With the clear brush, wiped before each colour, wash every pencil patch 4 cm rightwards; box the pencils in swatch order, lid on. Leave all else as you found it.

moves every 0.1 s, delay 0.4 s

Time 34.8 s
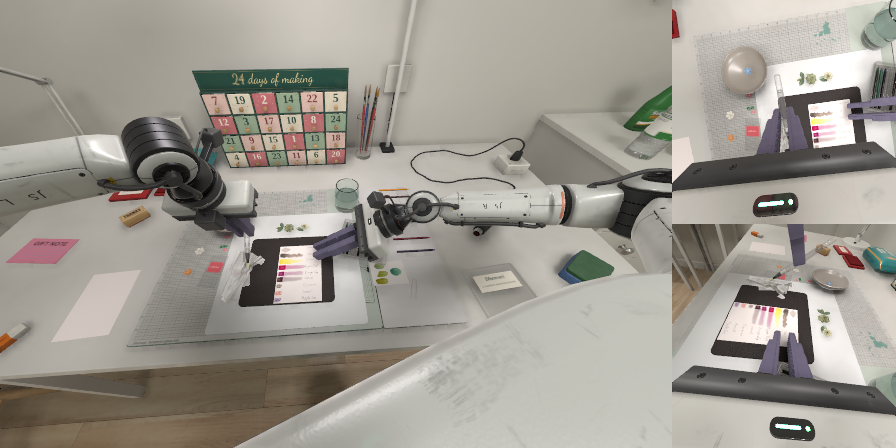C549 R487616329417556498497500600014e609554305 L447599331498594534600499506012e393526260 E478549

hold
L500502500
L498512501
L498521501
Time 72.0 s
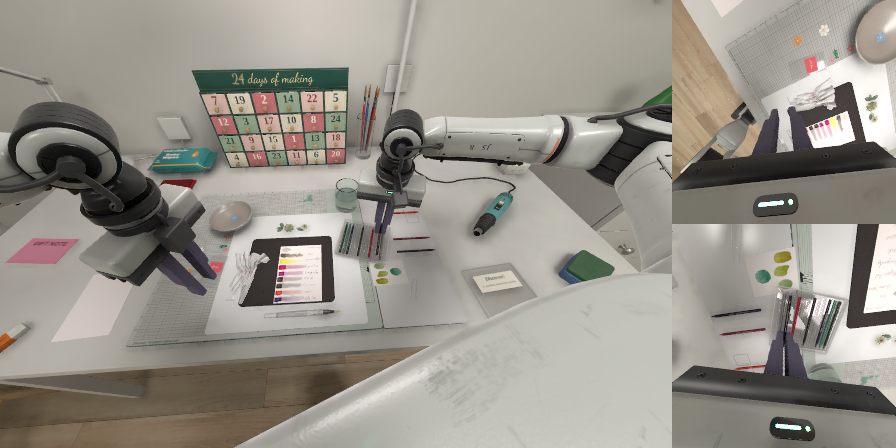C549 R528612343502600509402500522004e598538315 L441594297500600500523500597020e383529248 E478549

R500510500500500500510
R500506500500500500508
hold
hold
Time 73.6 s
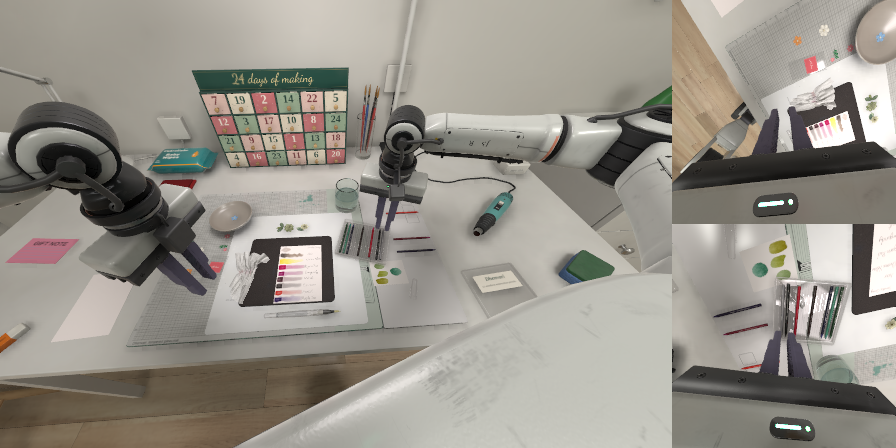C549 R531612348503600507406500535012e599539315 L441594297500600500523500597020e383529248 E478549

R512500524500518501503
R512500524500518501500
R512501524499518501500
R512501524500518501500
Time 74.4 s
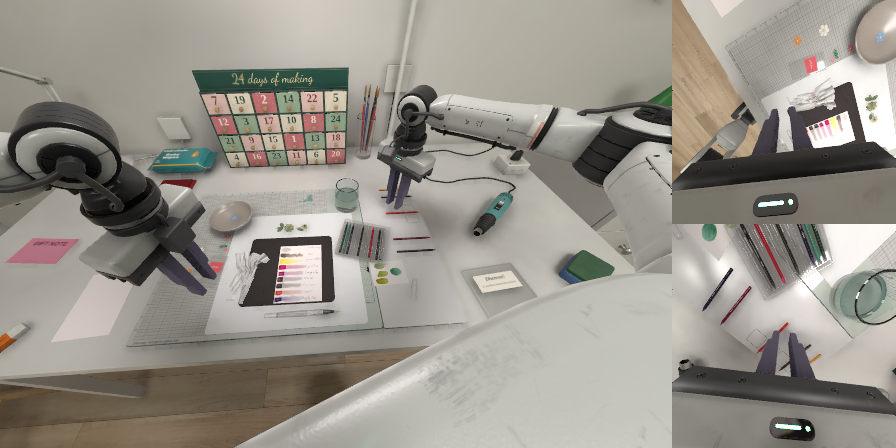C549 R542612369503600502439500579018e596539317 L441594297500600500523500597020e383529248 E478549

R512501524500518501505
R512501524501518501500
R512500524501517501500
R509500520501514501500
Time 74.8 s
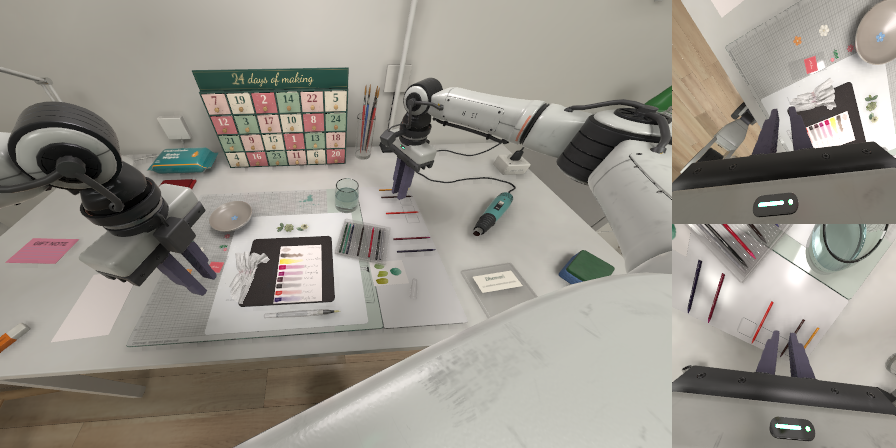C549 R547612379502600500462501592018e592540319 L441594297500600500523500597020e383529248 E478549

R506500514500510500500
R503500507500505500500
hold
R500500500501500500500
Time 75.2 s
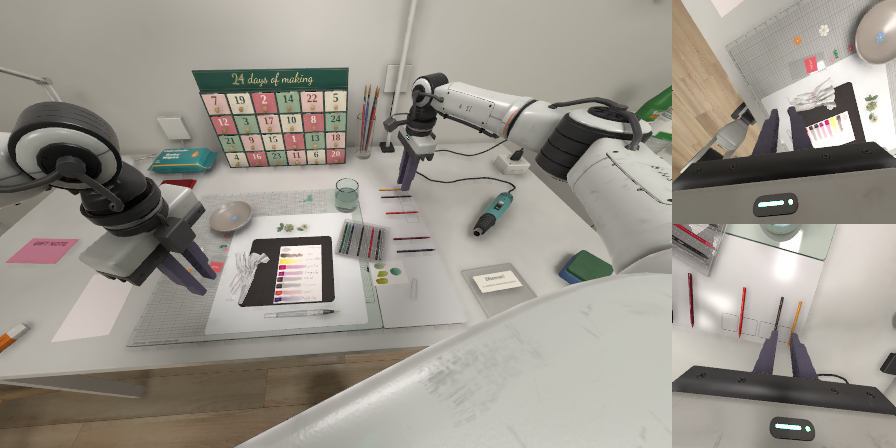C549 R552612389500600500487500599023e586540322 L441594297500600500523500597020e383529248 E478549

hold
hold
R501508501
R501515501
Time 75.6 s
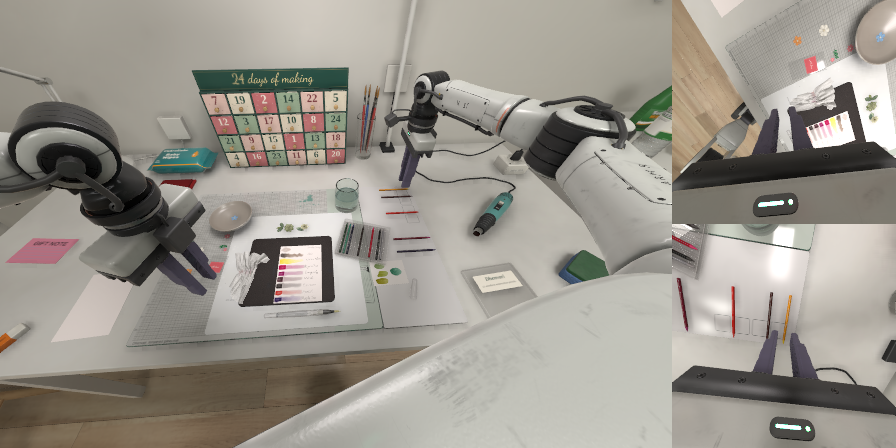C549 R553612392500600500494500600023e582541323 L441594297500600500523500597020e383529248 E478549

R500517500
R499513501
R500508500
hold
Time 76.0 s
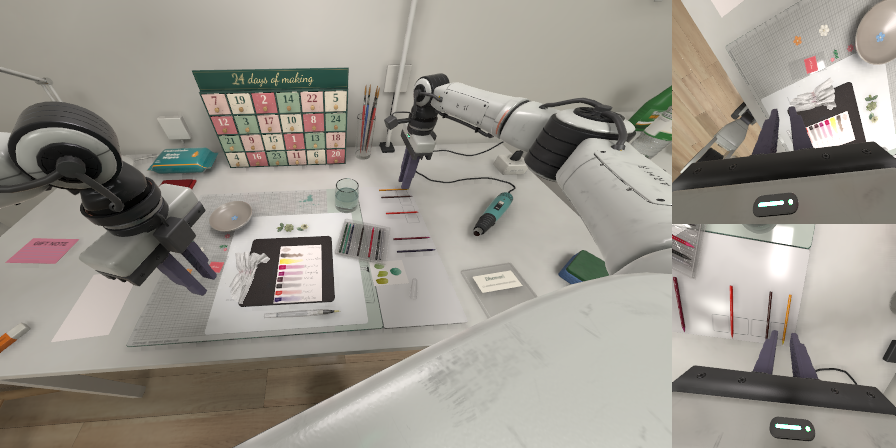C549 R554614392500600500494500600023e583541323 L441594297500600500523500597020e383529248 E478549

hold
R500500501500500500477
hold
R500500500
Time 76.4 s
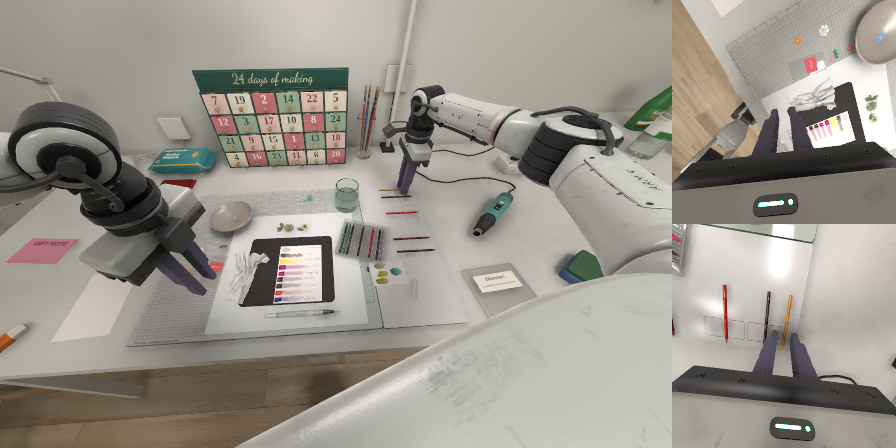C549 R553619392500600500494500600023e582544323 L441594297500600500523500597020e383529248 E478549

hold
hold
hold
R500499500
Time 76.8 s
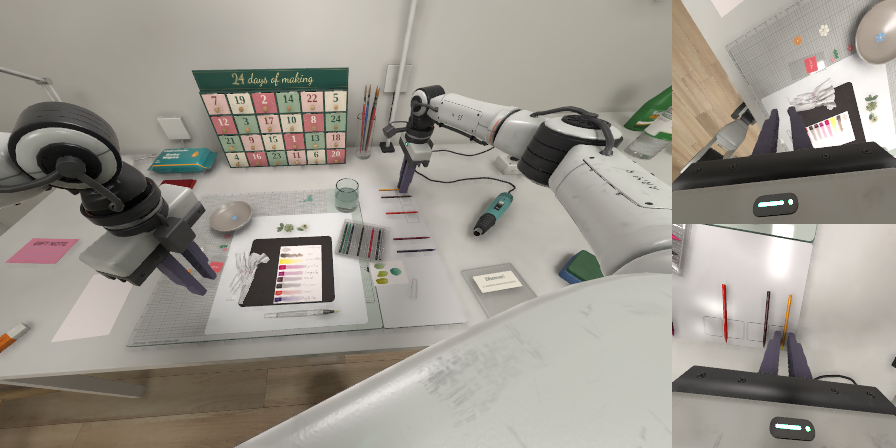C549 R553619392500600500494500600005e581544323 L441594297500600500523500597020e383529248 E478549

R500493500
R499487499500499500500
R496482492500494499500
R492481485500489499500
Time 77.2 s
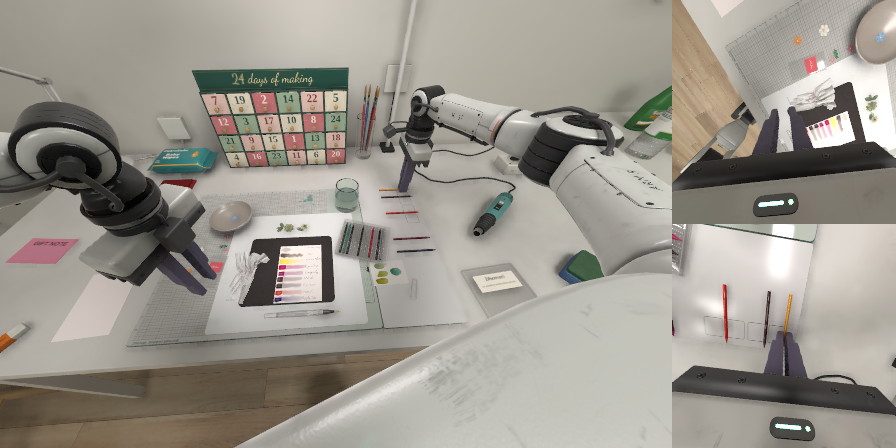C549 R553619392500600500494500600004e582544323 L441594297500600500523500597020e383529248 E478549

R489487479500485499500e516489495
R487495476500483499500e515495494
R486500475499482499500e513498494
R487501476499482499500e511498494
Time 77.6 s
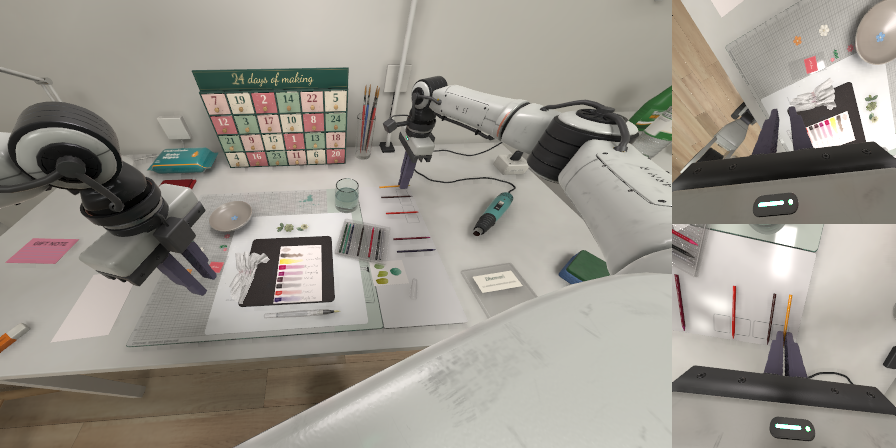C549 R552613390501600501488500599004e584541322 L441594297500600500523500597020e383529248 E478549

R487501476500482499500
R486499476500482500500
R487501476500482499500
R487501476500482499500
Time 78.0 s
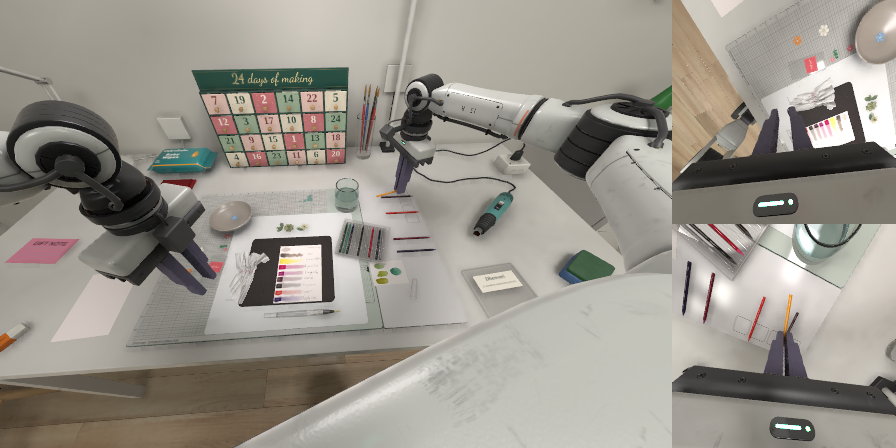C549 R547610380502600501463500593004e590538320 L441594297500600500523500597020e383528248 E478549

R487501475500482499500
R487500476500482499500
R486500476500482499500
R486501476500482500500
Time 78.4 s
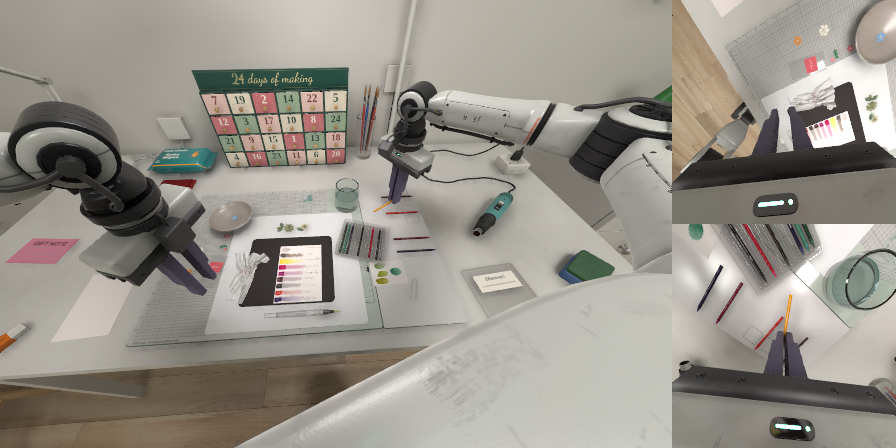C549 R541611369503600503439499579004e594538318 L441594297500600500523500597020e383529248 E478549

R486501476501482500500
R487501476501482499500
R487500476501482499500
R486500477500482500500
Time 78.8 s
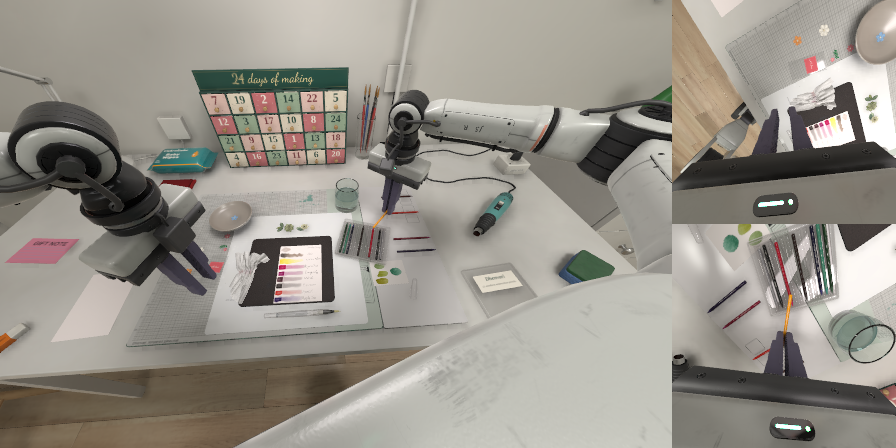C549 R535611359504600505420500559004e597538317 L441594297500600500523500597020e383529248 E478549

R489501482500486500500
R492501487500490500500
R496500493500495500500
hold
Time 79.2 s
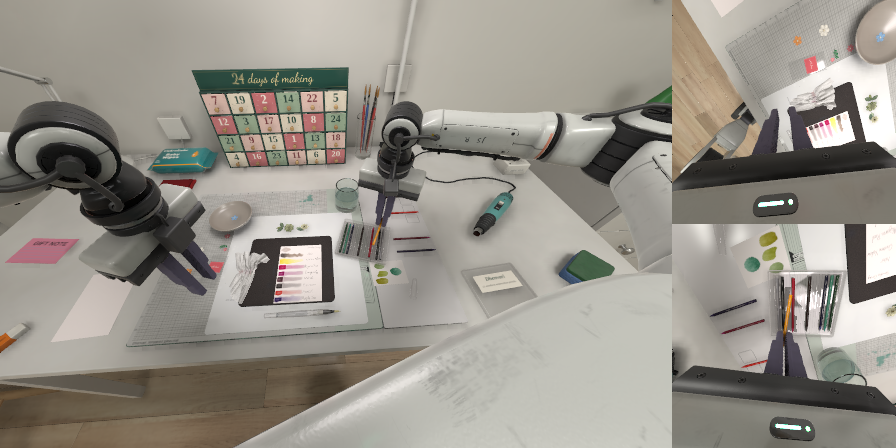C549 R529611348503600508406500535004e597539316 L441594297500600500523500597020e383529248 E478549

hold
R500500500500500500500
hold
hold
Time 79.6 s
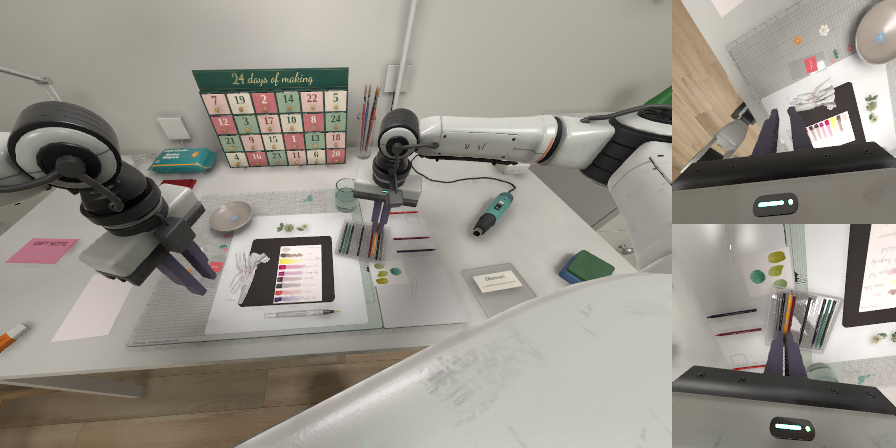C549 R526612344502600509403500523004e597539316 L441594297500600500523500597020e383529248 E478549

hold
R500505501500499500500
R500511501
R500513501
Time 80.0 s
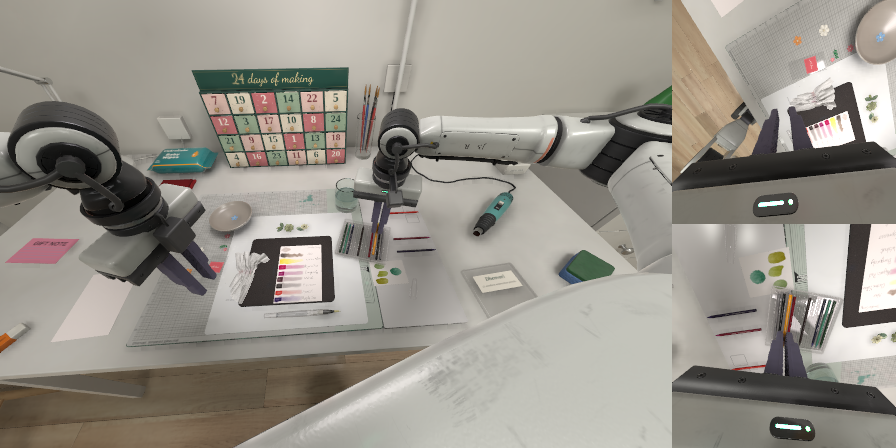C549 R526612343502600508403500523004e597539316 L441594297500600500523500597020e383529248 E478549

R500510501500499500510
R500506500500499500508
hold
hold
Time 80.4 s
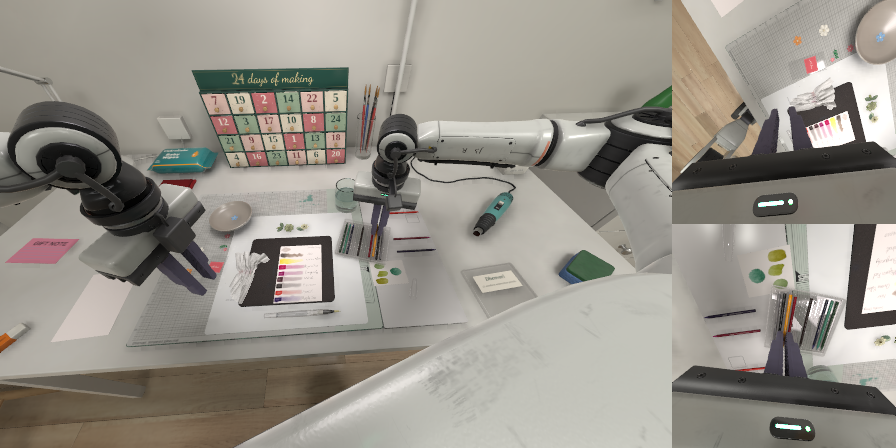C549 R526615344502600508402500522004e597540316 L441594297500600500523500597020e383529248 E478549

R500499500
R500493500500501500500
R502487500500503500500
R508487500500510500500
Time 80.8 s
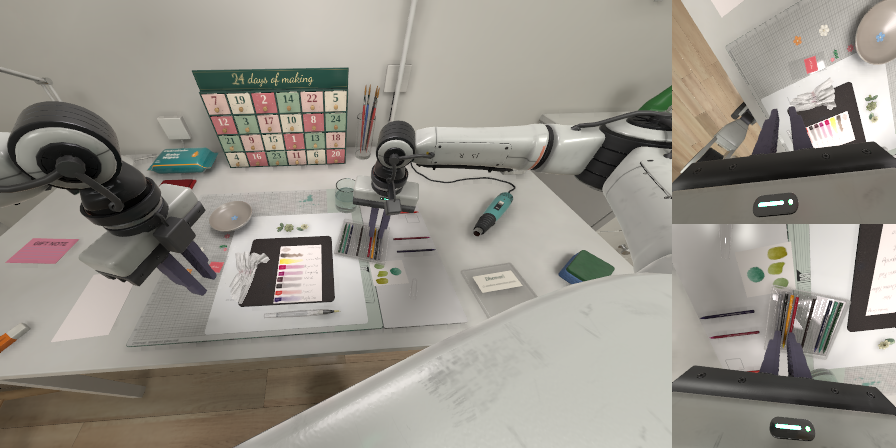C549 R526617344502600508402500521012e596541316 L441594297500600500523500597020e383529248 E478549

R513491500499516500503
R516496499498519501500
R516499499499519501504
R516500499499519500500
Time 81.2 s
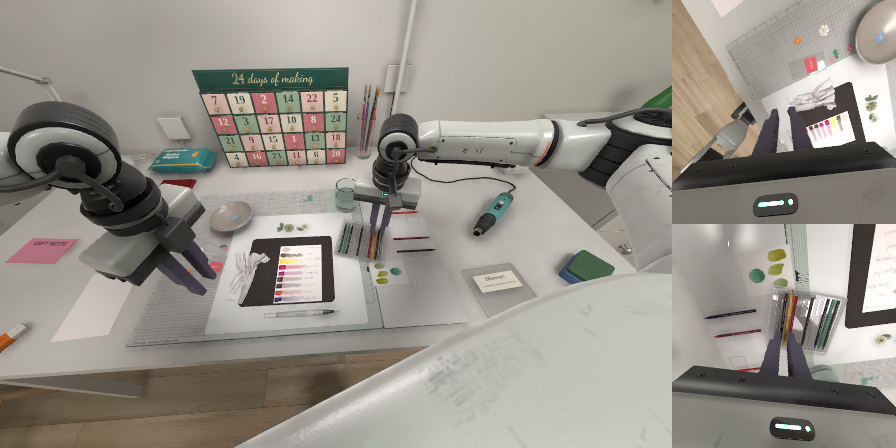C549 R527613344502600508403500525012e597540316 L441594297500600500523500597020e383529248 E478549

R516501499499519500500e510497493
R516501499499519501500e511496492
R516501499499519501503
R516500499499519501500
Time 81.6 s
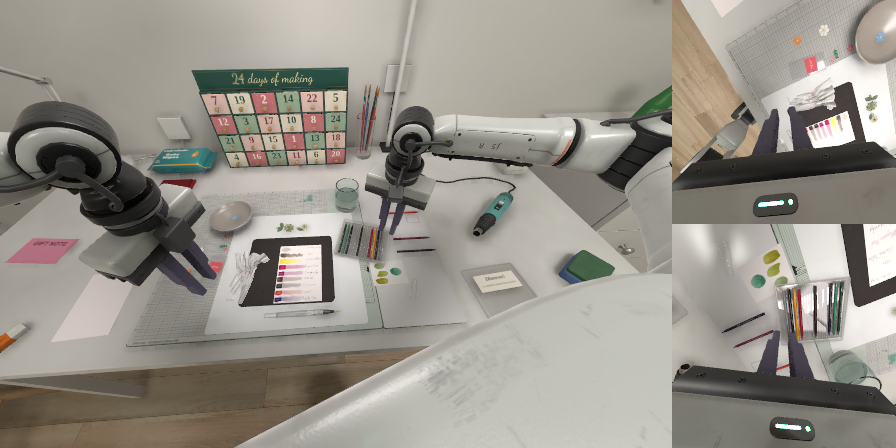C549 R534611343503600506414499551016e601539313 L441594297500600500523500597020e383529248 E478549

R516500499499520501500
R516501499499520501500
R515501499499519501500
R515501499499519501500
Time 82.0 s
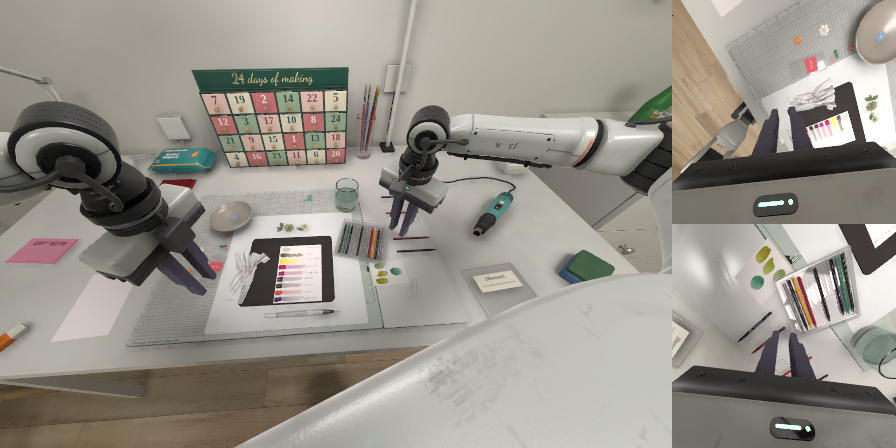C549 R541612343503600504432500574019e606538310 L441594297500600500523500597020e383529248 E478549

R515500499499519501504
R516500500500519501500
R516501500500519501505
R513501499499516501500
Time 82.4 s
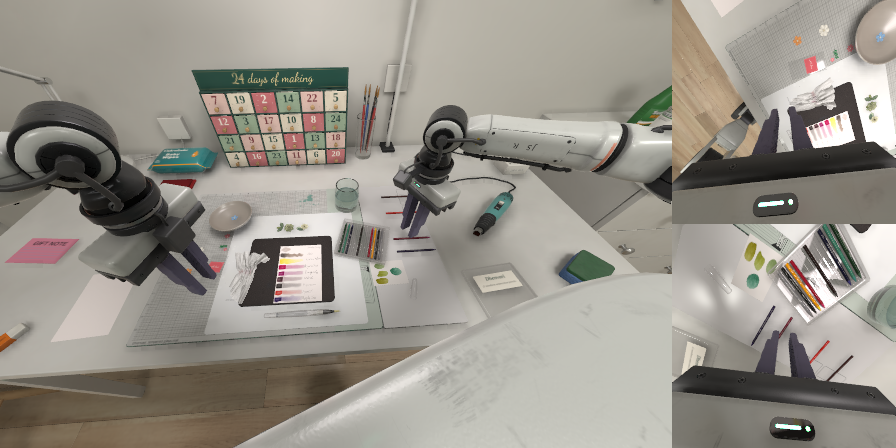C549 R547612343502600501457500590019e611538306 L441594297500600500523500597020e383529248 E478549

R510500499500513501500
R506500500500508500500
hold
hold
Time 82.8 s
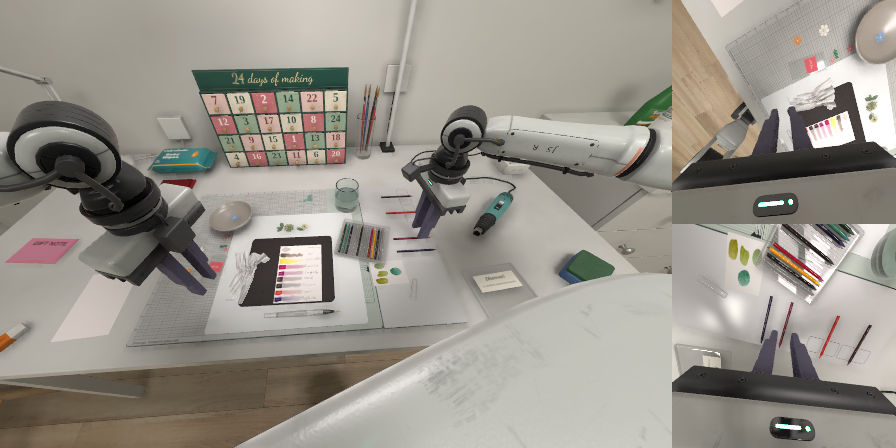C549 R554612342500600500484500599024e616538301 L441594297500600500523500597020e383529248 E478549

hold
R500507501
R501514501
R501517501
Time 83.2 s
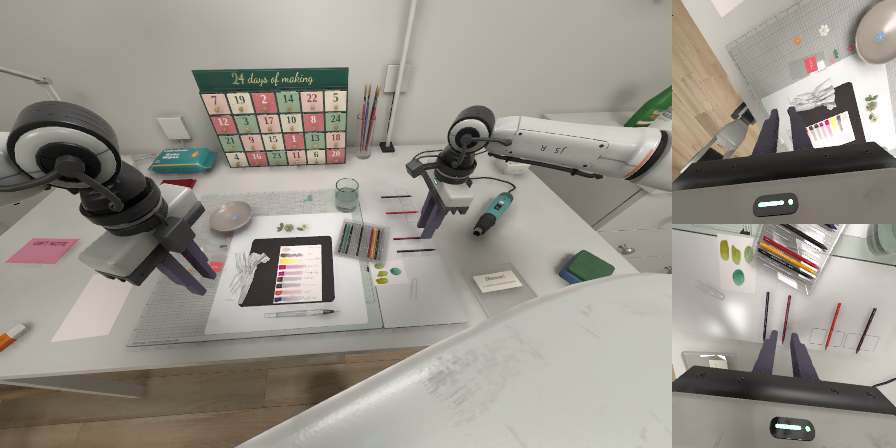C549 R556612342500600500494500600024e617538299 L441594297500600500523500597020e383529248 E478549

R501515501
R500509500
hold
hold
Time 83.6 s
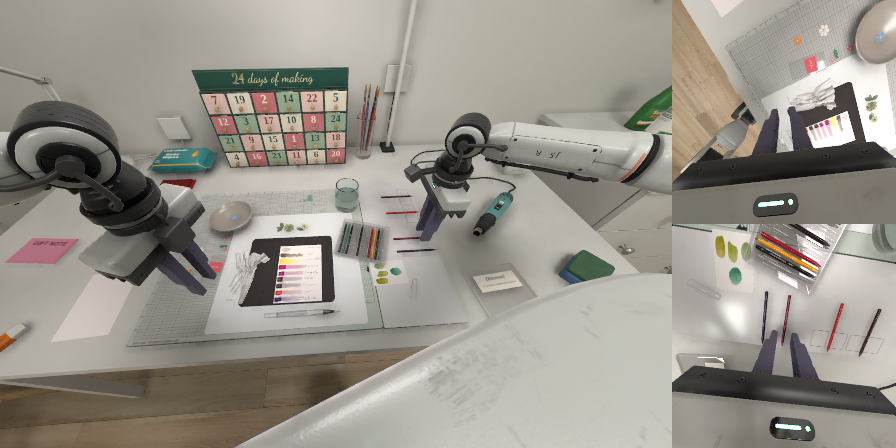C549 R557616343500600500494500600024e617539299 L441594297500600500523500597020e383529248 E478549

R500500500500500500476
hold
hold
hold
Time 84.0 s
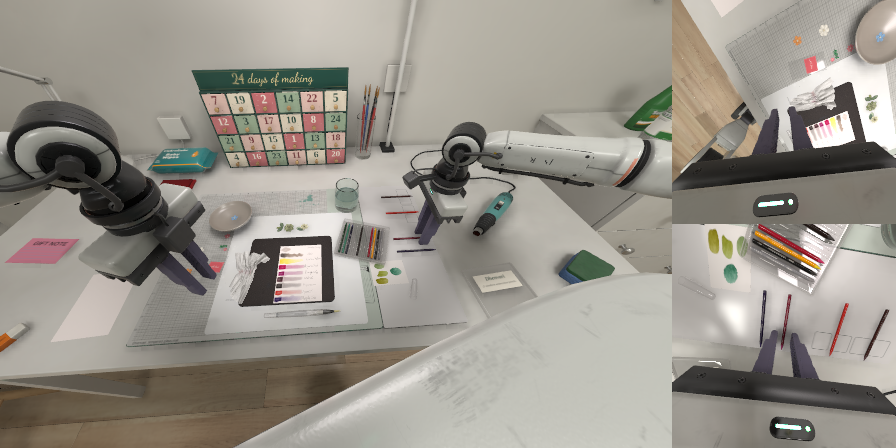C549 R557619343500600500494500600025e617540300 L441594297500600500523500597020e383529248 E478549

hold
hold
R500499500
R499494500
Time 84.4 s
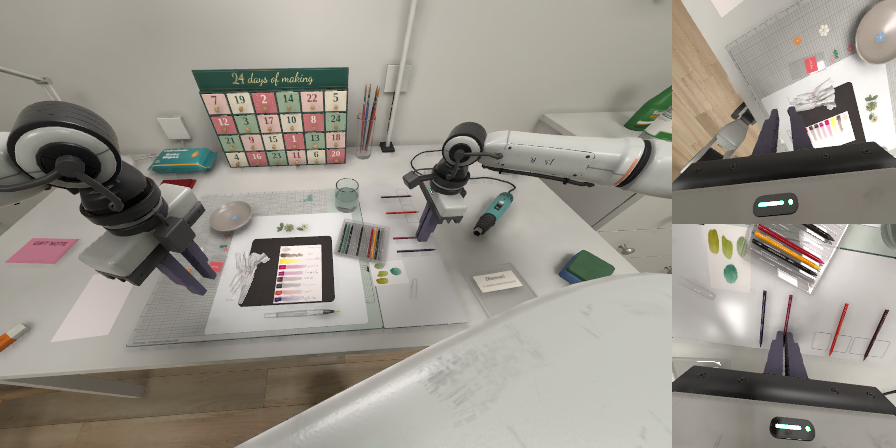C549 R557619343500600500494500600005e617540299 L441594297500600500523500597020e383529248 E478549

R498487500500498500500
R494483500500493500500
R489482500500488499500
R485487501500484499500
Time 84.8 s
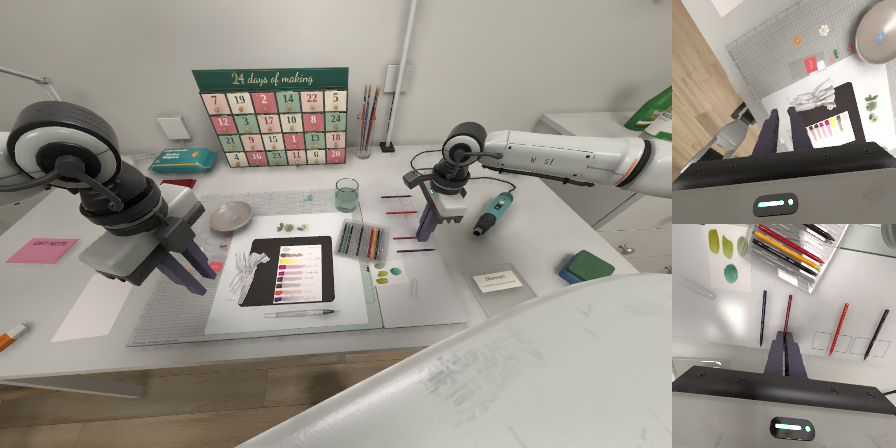C549 R557619343500600500494500600004e617540299 L441594297500600500523500597020e383529248 E478549

R483494501500483499500e490495512
R483499501500482499500e487497513
R483500502501482499500
R484501501501482499500
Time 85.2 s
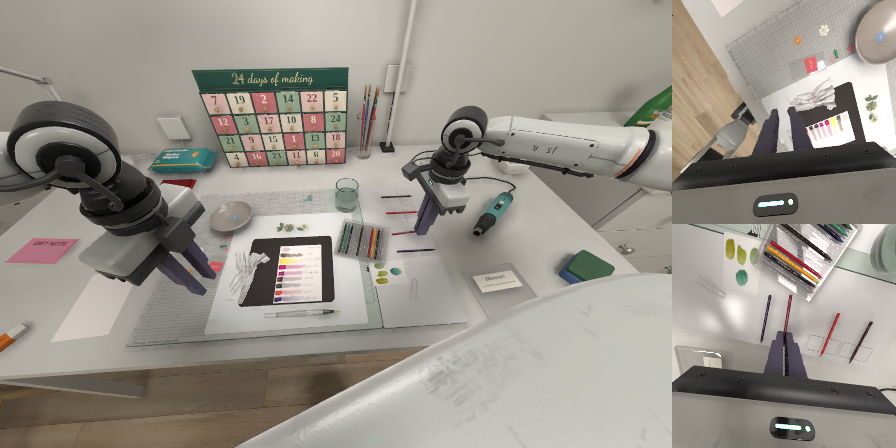C549 R554612343501600500484500599004e616539301 L441594297500600500523500597020e383529248 E478549

R483500501501482499500
R483501501501482499500
R484501501500483499500
R484501501500483499500
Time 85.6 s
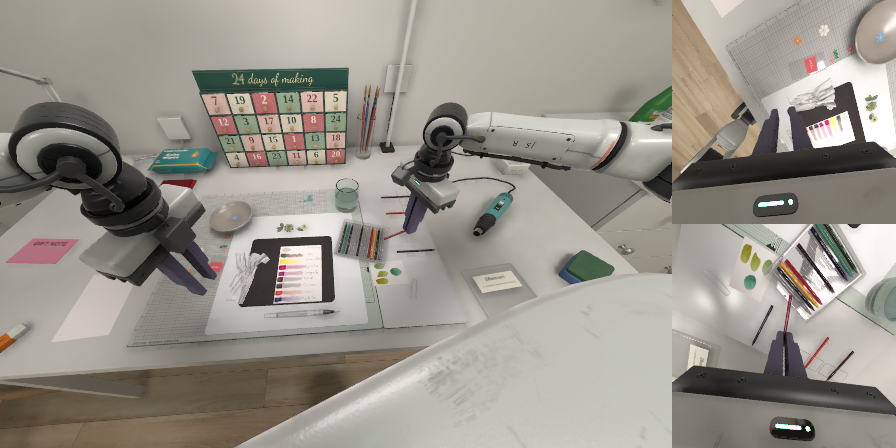C549 R546611343502600501455500589004e611538306 L441594297500600500523500597020e383529248 E478549

R483500501501482500500
R483500501501482500500
R483500501501482500500
R483501502501482499500
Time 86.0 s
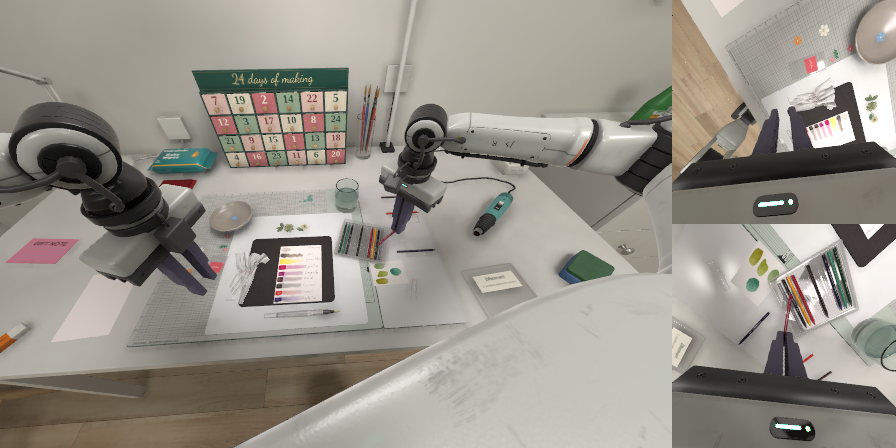C549 R539611344504600503433500574004e605539311 L441594297500600500523500597020e383529248 E478549

R483501502502483499500
R483500501502483500500
R483500501501483500500
R485500501501485500500e489498506
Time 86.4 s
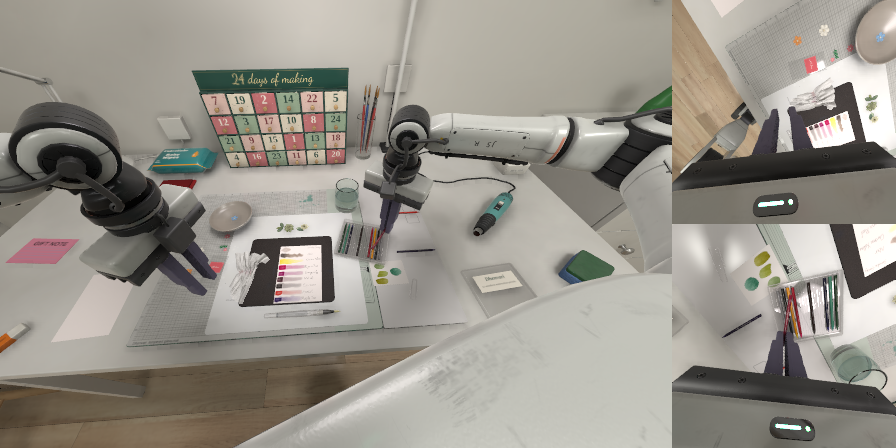C549 R531611344503600505415500553004e600539314 L441594297500600500523500597020e383529248 E478549

R489500501501488500500e493496504
R494500500
R498501500500498500500
hold
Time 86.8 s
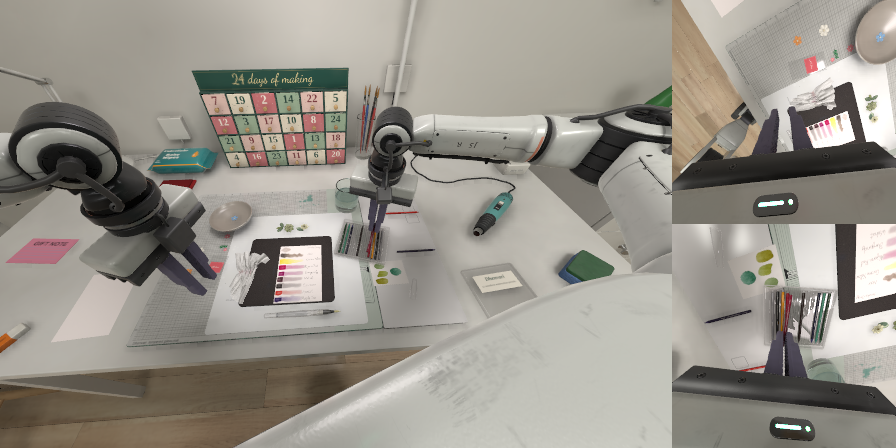C549 R524612345502600508405500530004e595540317 L441594297500600500523500597020e383529248 E478549

hold
hold
hold
hold
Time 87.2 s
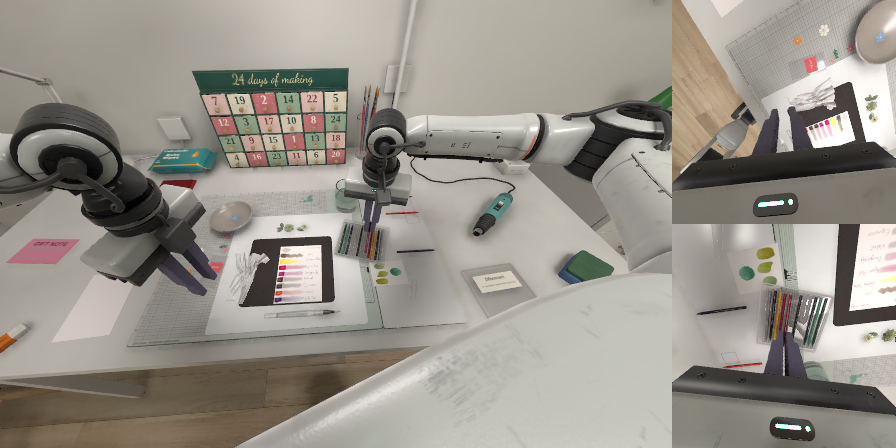C549 R521612345502600509402500521004e592539319 L441595297500600500523500597020e383529248 E478549

R500505499
R500510499
R499511500
R499509500500500500510
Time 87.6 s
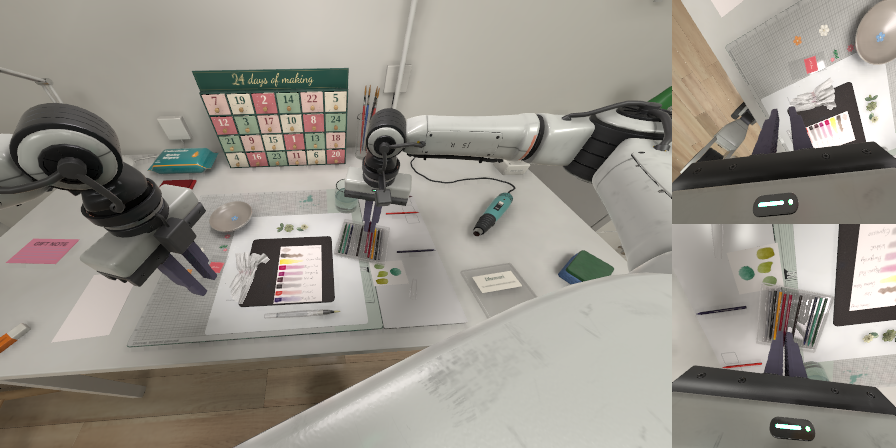C549 R521612345502600509402500522004e592539319 L441595297500600500523500597020e383529248 E478549

R500506500500500500508
hold
hold
R500499500
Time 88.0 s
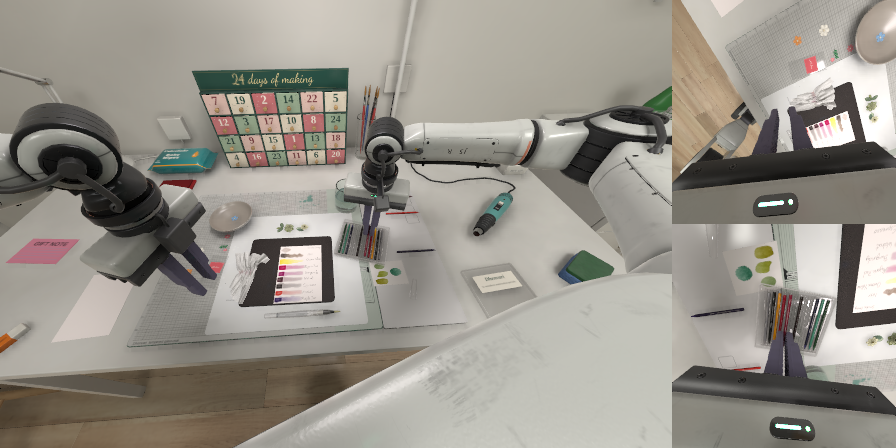C549 R521616345502600509402500522004e592540319 L441594297500600500523500597020e383529248 E478549

R500494500500501500500
R501488502500502500500
R506487507499507500500
R512489513499512500500
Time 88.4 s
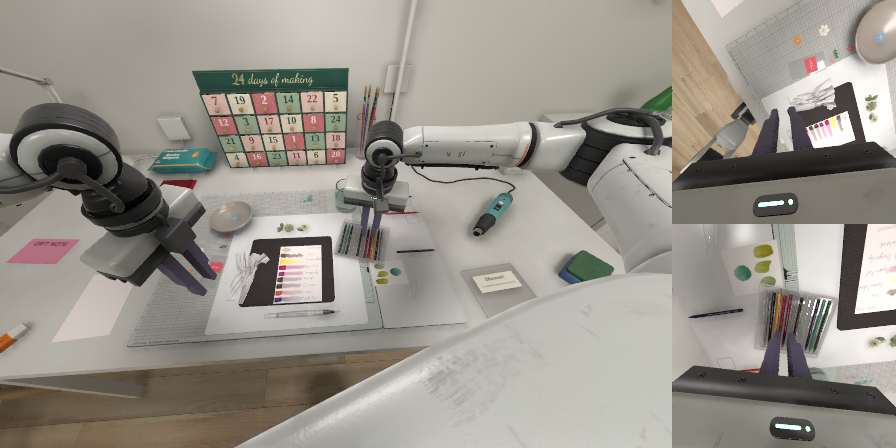C549 R521617345502600509402500522012e592541319 L441594297500600500523500597020e383529248 E478549

R515494517499516500503
R516499518499518500500
R516501518499518501500
R516501519499518501504
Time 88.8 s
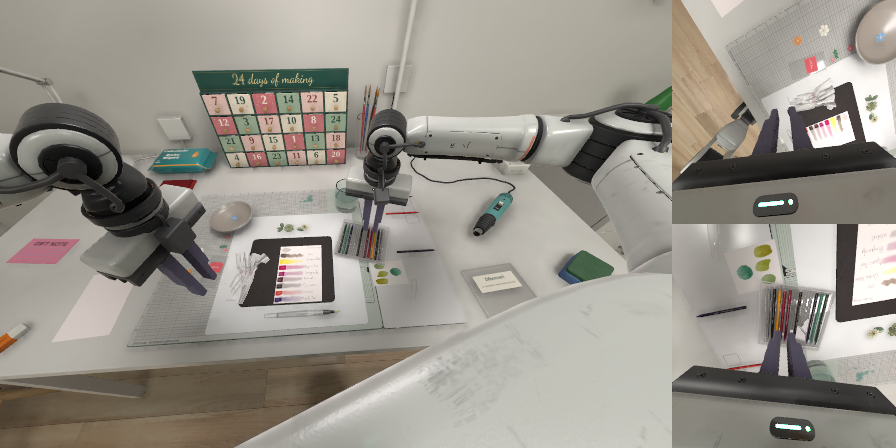C549 R523612347502600508404500529012e593540319 L441594297500600500523500597020e383529248 E478549

R516501519499518501500
R516501519499518500500
R516500519499518500500
R515500518500517501500
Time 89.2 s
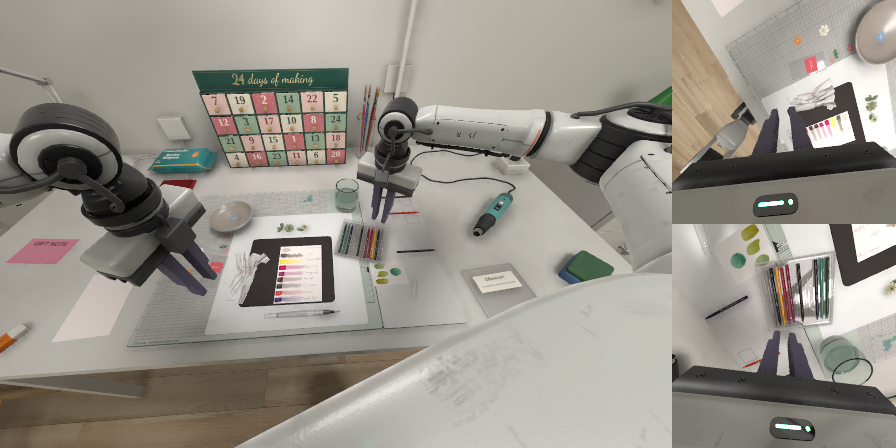C549 R530612355503600505415500553017e595539317 L441594297500600500523500597020e383529248 E478549

R515501518500517501500
R516501519500518501504
R516501519500518501500
R516501519500518501505
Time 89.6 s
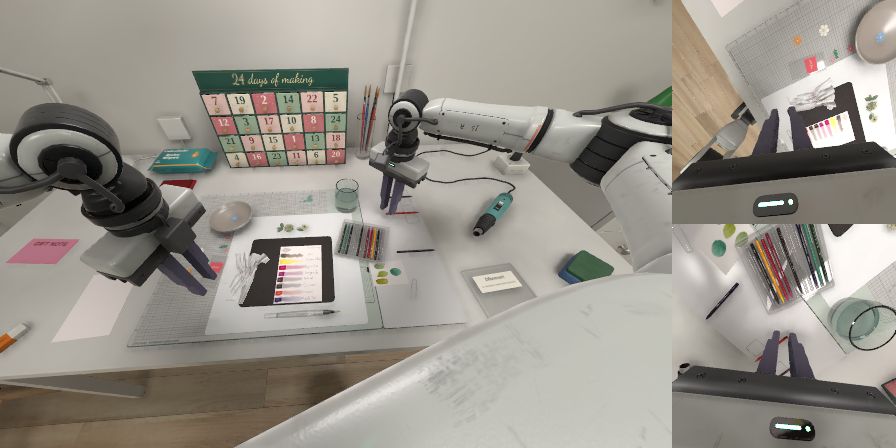C549 R537612363503600502433501574017e595539317 L441594297500600500523500597020e383529248 E478549

R515500519499518501500
R515500519500518501500
R516501519500518500500
R515501518500517501500
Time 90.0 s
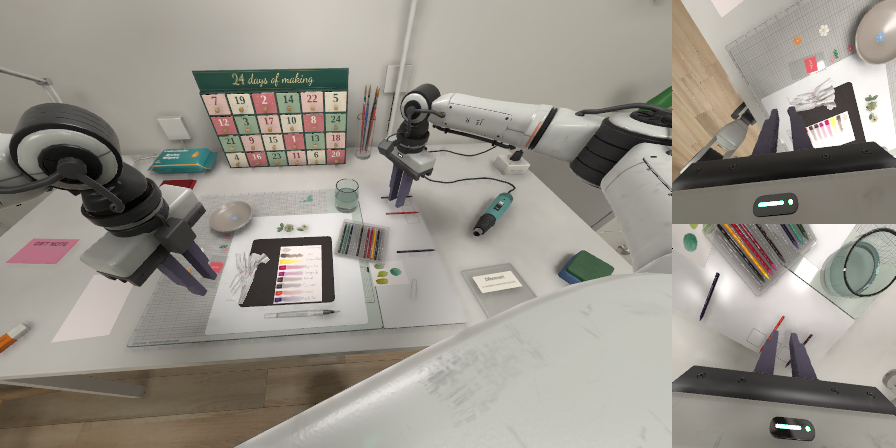C549 R544612371502600501455500589022e596540317 L441594297500600500523500597020e383529248 E478549

R512500515500514501503
R509500511501510500500
R505500506501505500500
hold
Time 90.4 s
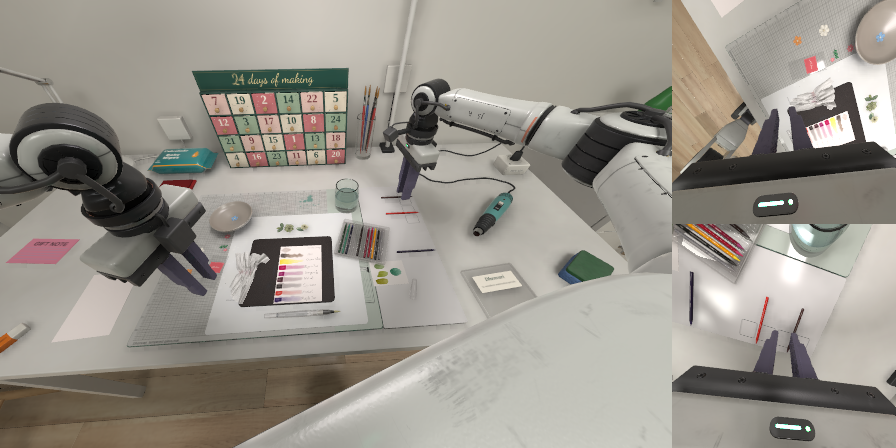C549 R551613379501600499481501598022e594540318 L441594297500600500523500597020e383529248 E478549

hold
hold
R500507501500501500500
R501514502
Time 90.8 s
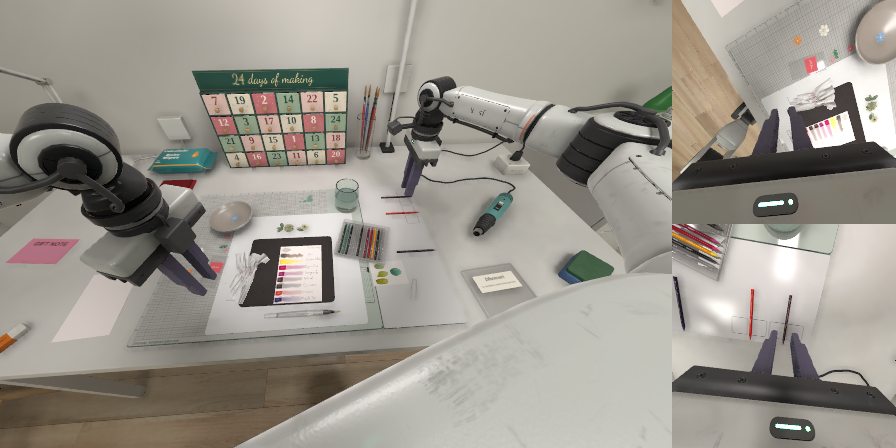C549 R554613383500600500494500600025e592541319 L441594297500600500523500597020e383529248 E478549

R501517502
R501515501
R500508501
hold
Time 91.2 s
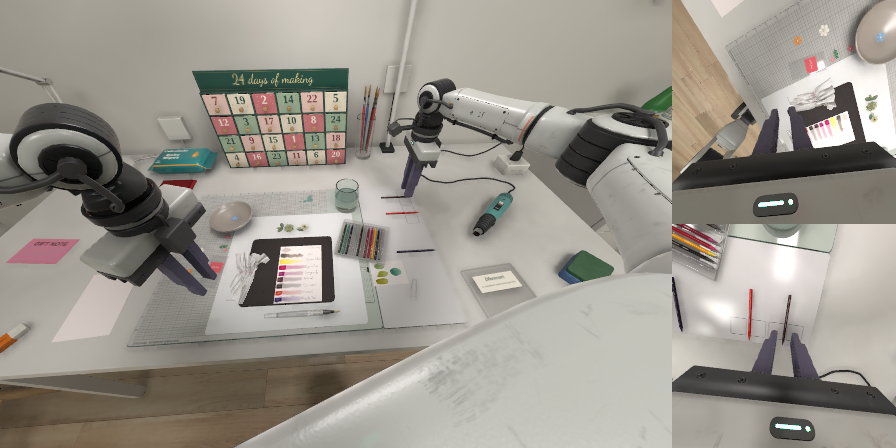C549 R554615384499600500494500600025e592541319 L441594297500600500523500597020e383529248 E478549

R500500500
R500500500500501500475
hold
R500500500500500500500
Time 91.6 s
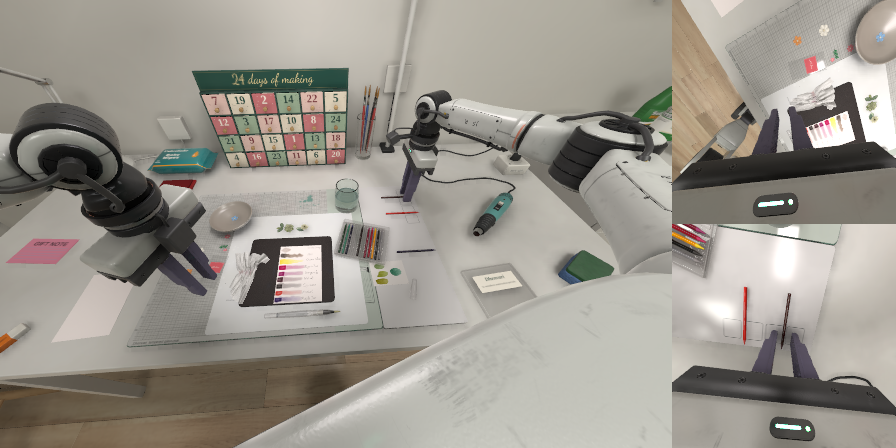C549 R554619384500600500494500600025e591543319 L441594297500600500523500597020e383529248 E478549

hold
hold
hold
R500499500
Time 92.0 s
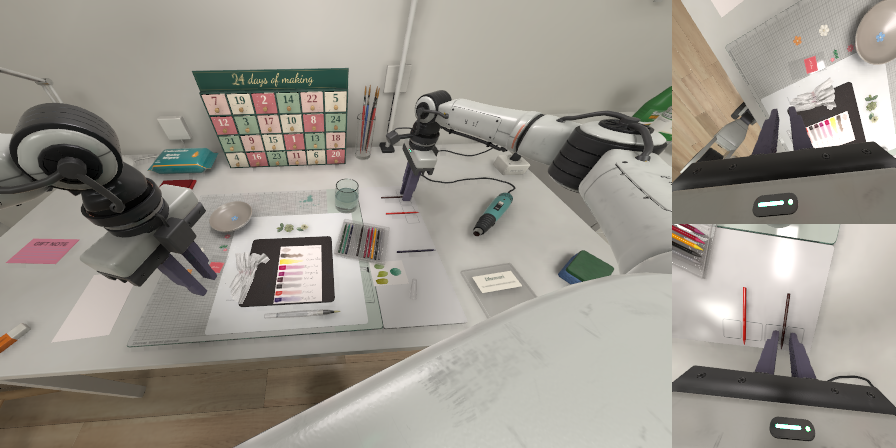C549 R554619384500600500495500600009e591543319 L441594297500600500523500597020e383529248 E478549

R500493500
R499487499500499500500
R494482493500494499500
R489481487500488499500e505487499
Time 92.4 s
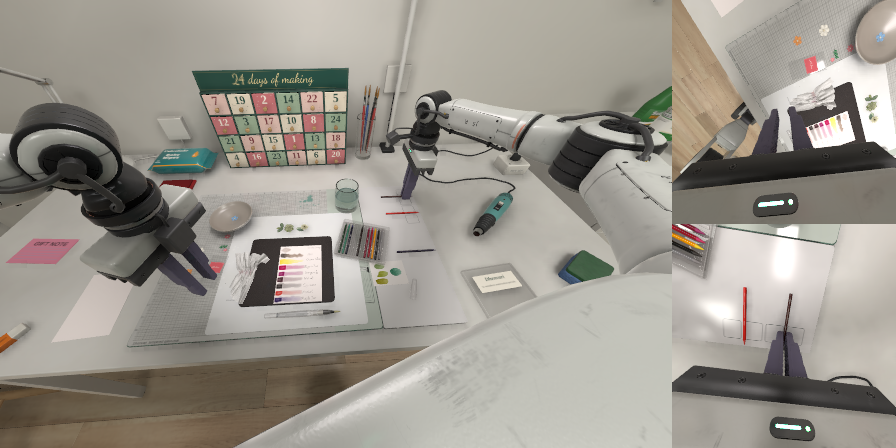C549 R554619384500600500495500600004e591543319 L441594297500600500523500597020e383529248 E478549

R485487483500484499500e505492498
R484495481500482499500e505496498
R483500480500482499500e503498499
R483500481499482499500e501502499
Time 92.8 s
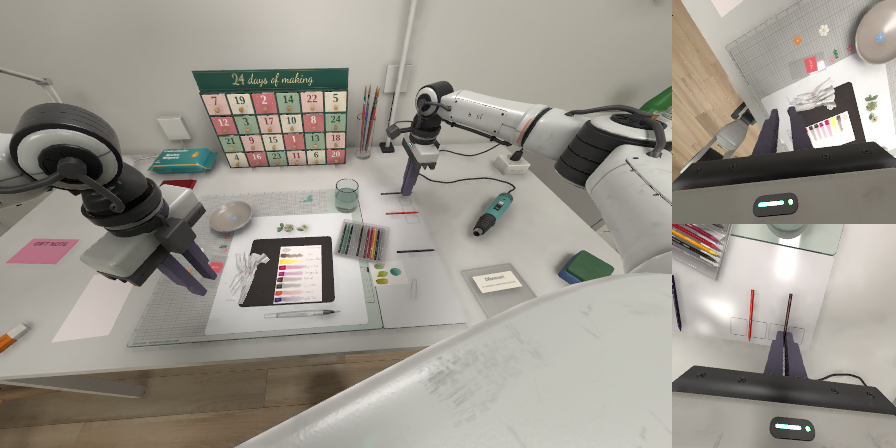C549 R552613382500600500489500599004e592541319 L441594297500600500523500597020e383529248 E478549

R483500481500482499500e499501501
R483502481500482499500
R483501481500482499500
R483500481500482500500
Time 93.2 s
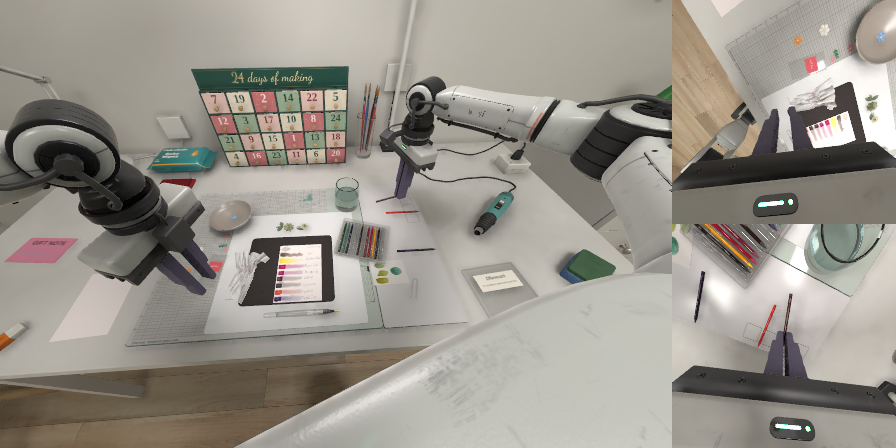C549 R546610374502600501463500593004e595538318 L441594297500600500523500597020e383529248 E478549

R483500481501482500500
R483500481501482499500
R482501481500481499500
R482501481500481499500
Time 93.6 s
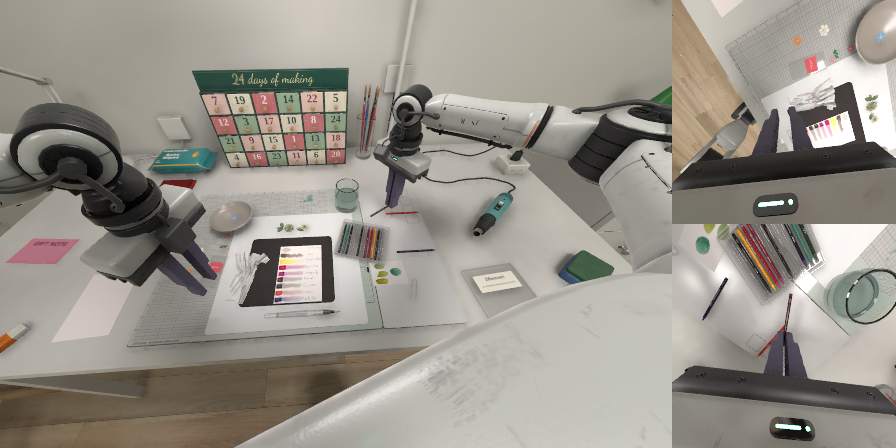C549 R538611366503600502439500579004e595539318 L441594297500600500523500597020e383529248 E478549

R482501481501482499500
R482500481501482500500
R483500481500482500500
R483500482500483500500
